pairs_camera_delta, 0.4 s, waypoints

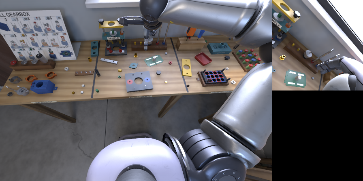R 50 -220 463, 0 45 89, 20 -87 45, 81, tips 13 -11 103, 20 89 104, 5 90 105, -8 34 56. Base. Head -6 63. Camera 614, 0 -45 -89

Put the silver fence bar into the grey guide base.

position x=+0 y=+0 z=+0 thumb thumb_x=+0 thumb_y=+0 thumb_z=+0 ring ring_x=+0 ring_y=-1 ring_z=+0 | base forward=+59 left=+75 turn_left=-0.9 | head pan=+0.1 tilt=-0.2
